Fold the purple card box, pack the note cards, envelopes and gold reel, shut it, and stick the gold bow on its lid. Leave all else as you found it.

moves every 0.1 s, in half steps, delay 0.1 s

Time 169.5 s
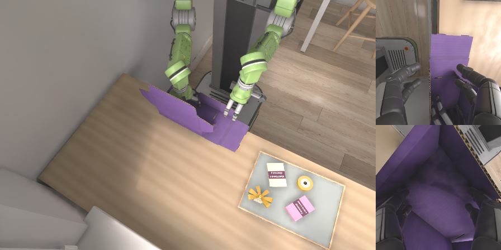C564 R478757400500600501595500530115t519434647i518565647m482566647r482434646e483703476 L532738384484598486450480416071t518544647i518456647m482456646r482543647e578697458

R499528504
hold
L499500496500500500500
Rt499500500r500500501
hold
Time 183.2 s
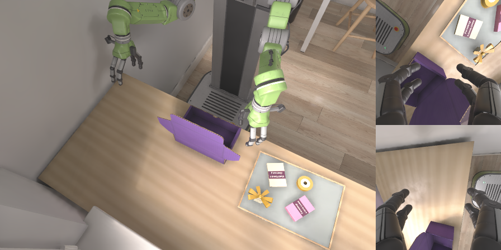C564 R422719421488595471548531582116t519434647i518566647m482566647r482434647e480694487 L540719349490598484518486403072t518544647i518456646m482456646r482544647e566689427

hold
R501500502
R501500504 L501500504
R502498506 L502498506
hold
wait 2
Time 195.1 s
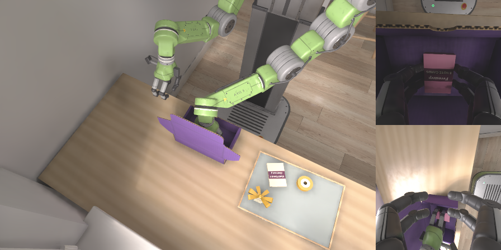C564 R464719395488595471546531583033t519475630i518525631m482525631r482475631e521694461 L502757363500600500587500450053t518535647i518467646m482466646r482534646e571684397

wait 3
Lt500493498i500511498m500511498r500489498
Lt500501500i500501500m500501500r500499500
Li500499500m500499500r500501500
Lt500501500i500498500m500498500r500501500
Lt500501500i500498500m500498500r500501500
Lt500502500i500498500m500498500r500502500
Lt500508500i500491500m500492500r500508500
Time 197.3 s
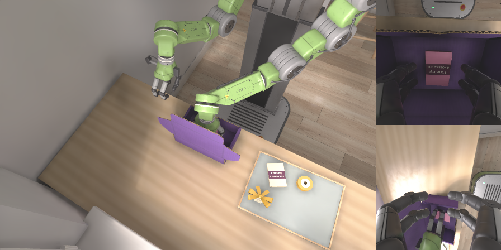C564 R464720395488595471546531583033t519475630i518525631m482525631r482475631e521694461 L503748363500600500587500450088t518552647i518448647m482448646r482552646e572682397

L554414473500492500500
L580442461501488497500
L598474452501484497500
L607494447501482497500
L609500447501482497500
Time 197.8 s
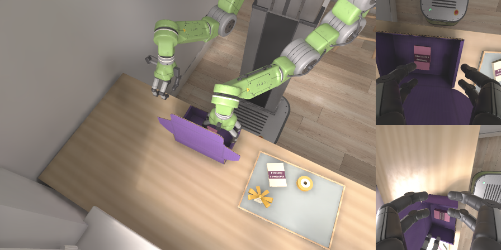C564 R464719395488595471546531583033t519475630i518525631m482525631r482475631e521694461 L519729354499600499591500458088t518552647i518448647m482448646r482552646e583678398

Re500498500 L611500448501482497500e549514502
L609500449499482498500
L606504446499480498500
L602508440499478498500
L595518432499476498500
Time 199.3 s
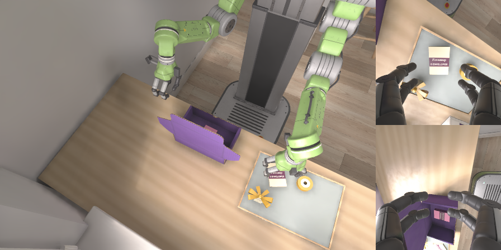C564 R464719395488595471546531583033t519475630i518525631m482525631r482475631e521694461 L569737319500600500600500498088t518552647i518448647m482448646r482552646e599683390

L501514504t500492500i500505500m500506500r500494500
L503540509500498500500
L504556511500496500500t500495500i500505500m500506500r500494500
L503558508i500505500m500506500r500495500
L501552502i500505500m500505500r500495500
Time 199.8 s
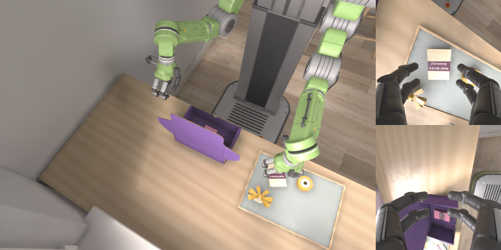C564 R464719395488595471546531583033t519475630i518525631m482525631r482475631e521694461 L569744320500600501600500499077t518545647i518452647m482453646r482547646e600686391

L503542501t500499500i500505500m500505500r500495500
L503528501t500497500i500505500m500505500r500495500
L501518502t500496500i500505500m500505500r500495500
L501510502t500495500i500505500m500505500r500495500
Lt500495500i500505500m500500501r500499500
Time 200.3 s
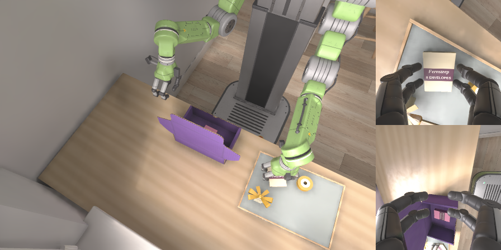C564 R464719395488595471546531583033t519475630i518525631m482525631r482475631e521694461 L569756320500600501600500499067t518543647i518460647m482461646r482539646e600689391

L501500502t500495500i500505500
Lt500499500i500499500
Lt500495499i500508499m500509499r500491499
Lt500489498i500516497m500517497r500483498
Lt500485497i500523495m500522495r500478496
hold
L501494502
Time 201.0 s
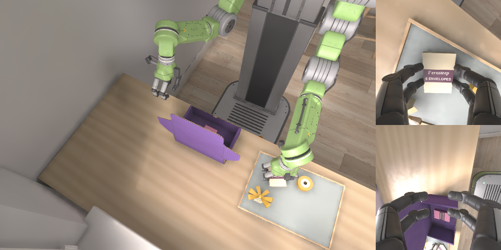C564 R464719395488595471546531583033t519475630i518525631m482525631r482475631e521694461 L569756320500600500600500499058t518537646i518463646m482463647r482537646e600689391

L501486502r500479496
L500474500
L503458501
L501442502
L501432502
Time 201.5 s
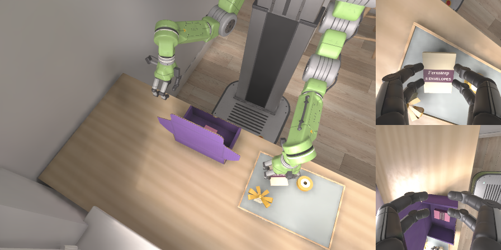C564 R464719395488595471546531583033t519475630i518525631m482525631r482475631e521694461 L569749320500600500600500499058t518537646i518464646m482463646r482537646e600687391

L501444502
L500474500
L500494500
hold
hold
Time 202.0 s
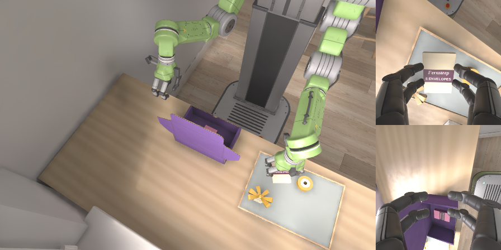C564 R464719395488595471546531583033t519475630i518525631m482525631r482475631e521694461 L569740320500600500600500499058t518537646i518464646m482463646r482537646e600684391

hold
hold
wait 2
L474474536500510500500e498500520
L446450571500520500500e496494537
Re497504499 L427448579500524500500
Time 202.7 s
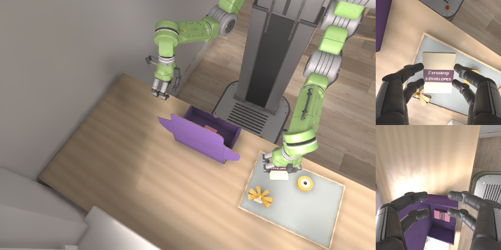C564 R464719394488595471546531583033t519475630i518525631m482525631r482475631e521694461 L565737325500600500600500494058t518537646i518464646m482463646r482537646e600684393

L415460575500524500500
L406478567502524499500
L399492559503524501500
L396498554503524501500
L394498554501522502500
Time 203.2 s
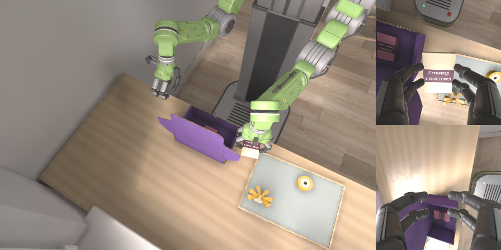C564 R464719395488595471546531583033t519475630i518525631m482525631r482475631e521694461 L540730344501600500596499472058t518537646i518464646m482463646r482537646e594680398

L394498556501522502500
L396504556501522502500
L403526551501520502500
L414548546501516502500
L437558534501510502500
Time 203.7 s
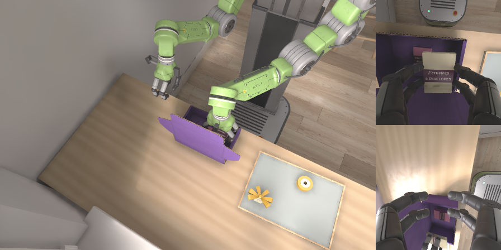C564 R464719395488595471546531583033t519475630i518525631m482525631r482475631e521694461 L513734358501600500589499454058t518537646i518464646m482463646r482537646e579678397

L459558522
L473554515499502504500
L480546511
L490538508
L499530503
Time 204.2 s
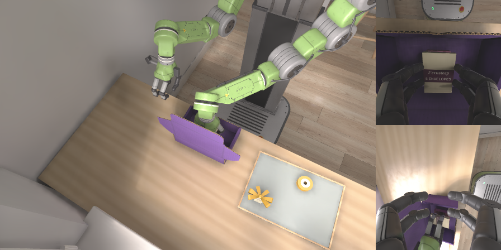C564 R464719395488595471546531583033t519475630i518525631m482525631r482475631e521694461 L503749363501600501587500451058t518537646i518464646m482463646r482537646e571681397

L502518499
L502508499
L503504501
hold
hold
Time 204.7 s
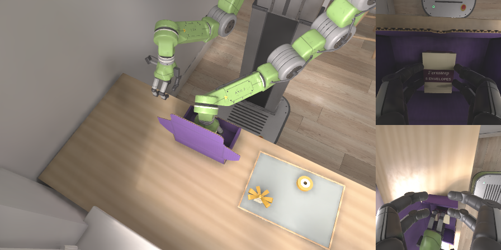C564 R464719395488595471546531583033t519475630i518525631m482525631r482475631e521694461 L502753363500600500587500451058t518537646i518464646m482463646r482537646e571683397

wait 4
L504498499
hold
hold
hold
Lt500493499i500511499m500510499r500489498
Lt500499500i500501500m500501500r500499500
Lt500501500i500499500m500499500r500501500
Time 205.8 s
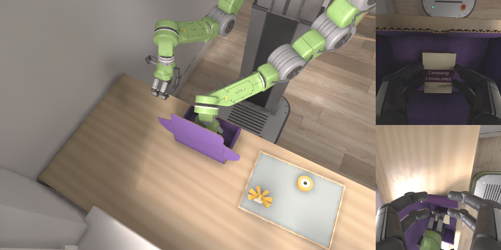C564 R464719395488595471546531583033t519475630i518525631m482525631r482475631e521694461 L503753363500600500587500451058t518537646i518464646m482463646r482537646e571683397

Lt500502500i500499500m500499500r500501500
Lt500502500i500499500m500499500r500502500
Lt500502500i500498500m500498500r500502500
L503500501t500505500i500493500m500493500r500506500
Li500494500m500494500r500505500
Lm500496500
hold
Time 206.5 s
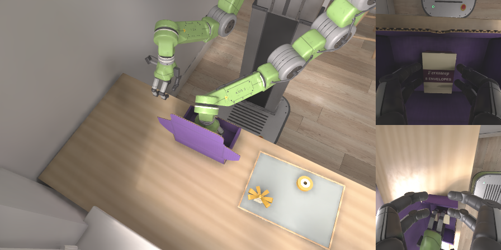C564 R464719395488595471546531583033t519475630i518525631m482525631r482475631e521694461 L503753363500600500587500451072t518544646i518456647m482456647r482544646e571683397

L503484501
L504460499
L509432497
L519406494
L542408480e520480497
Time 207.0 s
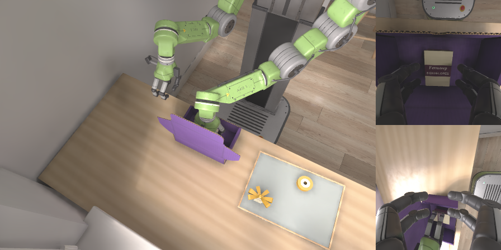C564 R464720395488595471546531583033t519475630i518525631m482525631r482475631e521694461 L503747362500600500587500451074t518545646i518455646m482455647r482545646e572681397

L572434463
L594466454
L605486448
L611498446
L609500447
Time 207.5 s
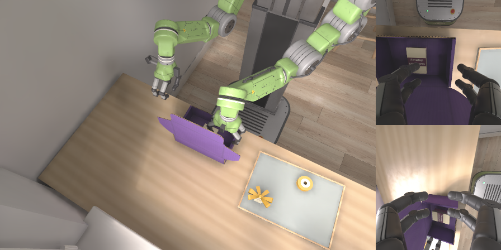C564 R464719395488595471546531583033t519475630i518525631m482525631r482475631e521694461 L523729352499600500587501451074t518545646i518455646m482455647r482545646e585679397

L609500447
L609500447
L609504447
Re500498500 L606506446e530518494
L605510442
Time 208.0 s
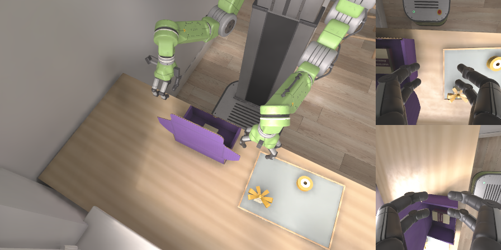C564 R464719395488595471546531583033t519475630i518525631m482525631r482475631e521694461 L552730338499600501587501451074t518545646i518455646m482455647r482545646e597681398

L602516439
L599518435
L599520435
L599520435
L597520436
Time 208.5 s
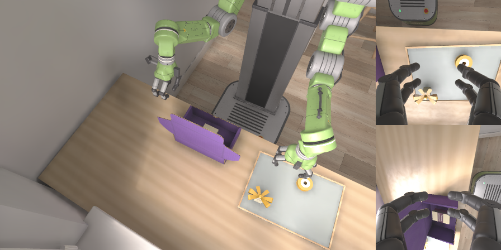C564 R464719395488595471546531583033t519475630i518525631m482525631r482475631e521694461 L579734320499600501587501451074t518545646i518455646m482455647r482545646e603685392

L575514452497500499500
L537506479
hold
hold
hold
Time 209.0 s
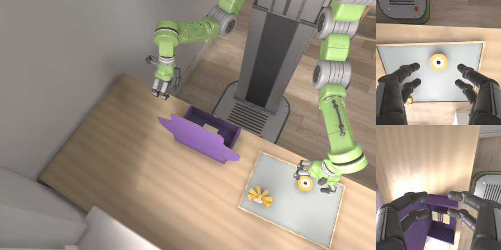C564 R464719394488595471546531583033t519475630i518525631m482525631r482475631e521694461 L594737310500600501587501451074t518545646i518455646m482455647r482545646e606686385

hold
hold
L500500500
hold
hold
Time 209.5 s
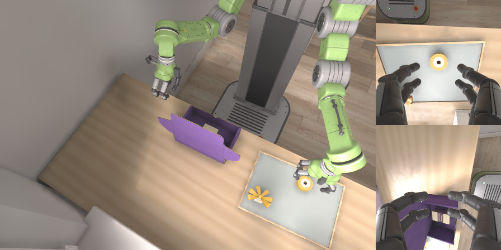C564 R464719395488595471546531583033t519475630i518525631m482525631r482475631e521694461 L594737310500600500587500451074t518545646i518455646m482455647r482545646e606686385

hold
L501526504t500495500i500505500m500505500r500495500
L502554506
L502560506t500495500i500505500m500505500r500495500
L501554502t500495500i500505500m500505500r500495500
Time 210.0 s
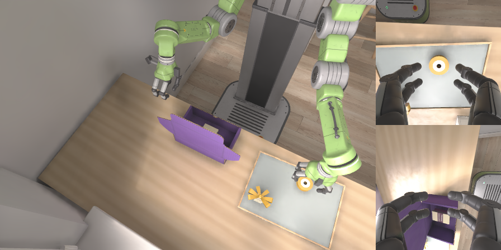C564 R464719395488595471546531583033t519475630i518525631m482525631r482475631e521694461 L594745311500600501587500451066t518541646i518459646m482459647r482541646e606688386

L501546502t500495500i500505500m500505500r500495500
L501534502t500495500i500505500m500505500r500495500
L501522502t500495500i500505500m500505500r500495500
L499514504t500495500i500505500m500505500r500495500
L501508504t500495500i500505500m500505500r500495500
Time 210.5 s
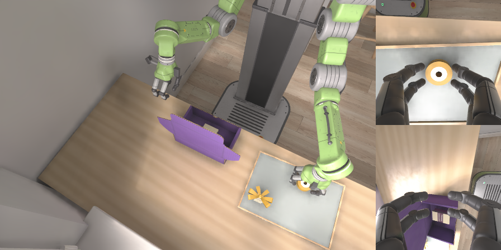C564 R464719395488595471546531583033t519475630i518525631m482525631r482475631e521694461 L594755311500600501587500451052t518533646i518466647m482466647r482534646e606692386

L501502502t500495500i500505500m500505500r500495500
Lt500495500i500505500m500505500r500495500
Lt500495500i500505500m500505500r500495500
Lt500501500i500501500m500502500r500495500
Lt500499500i500502500m500502500r500499500
Lt500493498i500510498m500510497r500492498
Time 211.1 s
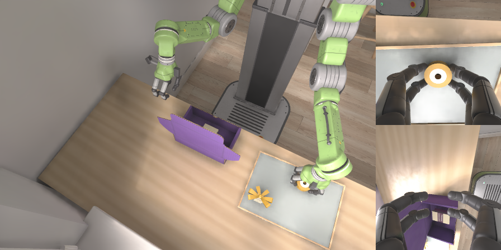C564 R464719395488595471546531583033t519475630i518525631m482525631r482475631e521694461 L594756311500600500587500451042t518529647i518471647m482471647r482528647e606692387

Lt500487497i500516496m500517495r500485496
Lt500489497m500515496r500486496
Li500514496
L501490502
L501480502
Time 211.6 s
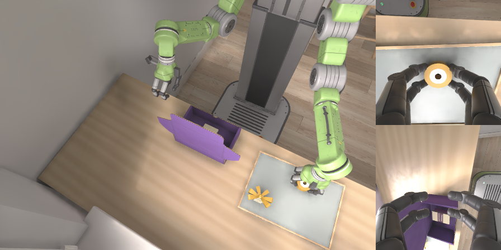C564 R464719395488595471546531583033t519475630i518525631m482525631r482475631e521694461 L594756311500600500587500451038t519527646i518472647m482473646r482527646e606692387

L501464502
L501450502
L500438500t500489497i500515496m500515496r500486496
L501436502t500488496i500517495m500517495r500484495
L501458502t500487496i500519494m500519494r500482494
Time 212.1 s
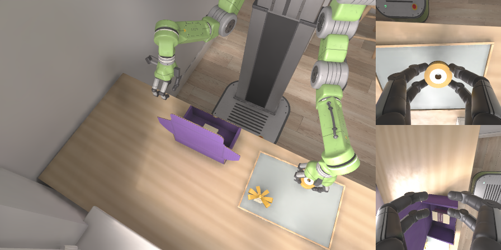C564 R464719395488595471546531583033t519475630i518525631m482525631r482475631e521694461 L594743311500600500587500451038t519526646i518473646m482473646r482526646e606689387

L501484502t499486496i500520494m500520494r500481494
Lt499488497i500517495m500517495r500484496
Lt499491497i500514496m500514496r500488496
L494498506
L459488529
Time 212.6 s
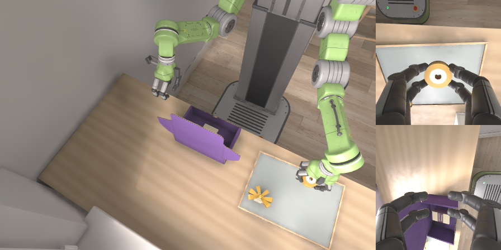C564 R464719394488595471546531583033t519475630i518525631m482525631r482475631e521694461 L594740311500600500587500451038t518527646i518473646m482473646r482526646e606687386

L423476553m500514497r500487497
L406472565t500489497m500515496r500486496e480496536
L402472567t500488497i500516496m500517496r500484496e481496532
L403472564t500486496i500519494m500519494r500482495
L403474562i500520494m500520494r500481494
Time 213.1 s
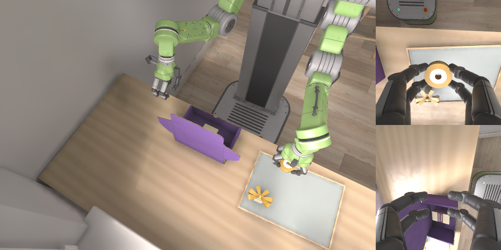C564 R464719395488595471546531583033t519475630i518525631m482525631r482475631e521694461 L575734324500600499587499451038t519527646i518473646m482473646r482527646e602686394

L401480563
L400486561
L397492558
L394496556
L394498554
